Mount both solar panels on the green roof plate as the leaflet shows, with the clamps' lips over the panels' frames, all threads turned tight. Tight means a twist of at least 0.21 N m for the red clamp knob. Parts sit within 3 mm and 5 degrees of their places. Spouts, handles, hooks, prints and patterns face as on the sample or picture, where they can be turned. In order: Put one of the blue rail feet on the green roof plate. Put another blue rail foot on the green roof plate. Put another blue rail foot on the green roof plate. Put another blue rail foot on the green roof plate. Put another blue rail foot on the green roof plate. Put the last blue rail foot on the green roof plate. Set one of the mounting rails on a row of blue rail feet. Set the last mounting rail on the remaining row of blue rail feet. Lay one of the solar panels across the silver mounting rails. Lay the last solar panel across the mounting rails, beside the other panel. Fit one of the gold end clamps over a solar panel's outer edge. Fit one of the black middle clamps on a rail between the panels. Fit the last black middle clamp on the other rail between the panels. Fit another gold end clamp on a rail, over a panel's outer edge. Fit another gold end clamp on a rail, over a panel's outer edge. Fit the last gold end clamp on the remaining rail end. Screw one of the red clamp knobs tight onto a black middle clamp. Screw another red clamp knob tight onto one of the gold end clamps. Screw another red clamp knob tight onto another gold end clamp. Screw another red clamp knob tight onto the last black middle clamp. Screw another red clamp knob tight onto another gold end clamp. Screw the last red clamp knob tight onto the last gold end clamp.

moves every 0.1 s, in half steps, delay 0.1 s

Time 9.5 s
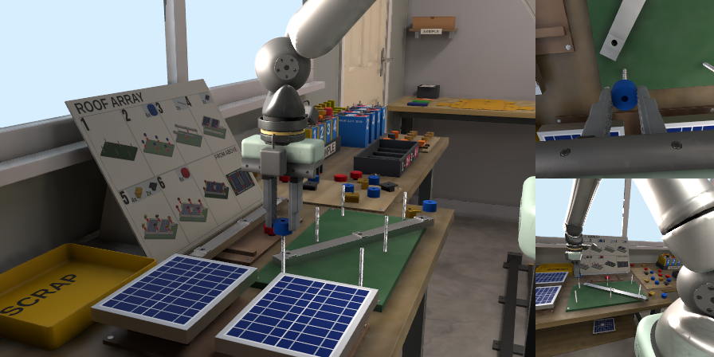C515 R505574453500600500592500460025e572455461

R501528502
R499542502
R500552500
R501554498
R500548500
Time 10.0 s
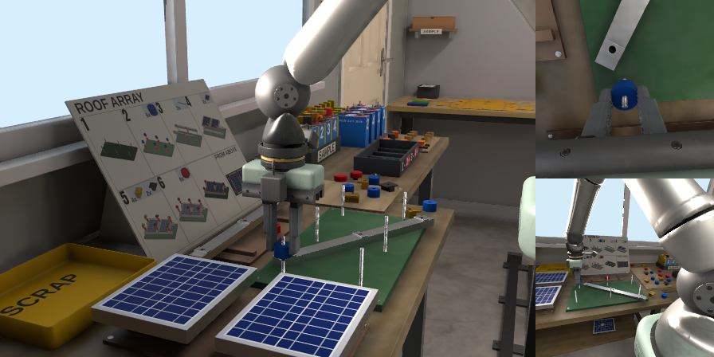C515 R505585453500600500592500460025e566461460

R500534500
R500518500
R500506500
hold
hold
R500500500500500500521
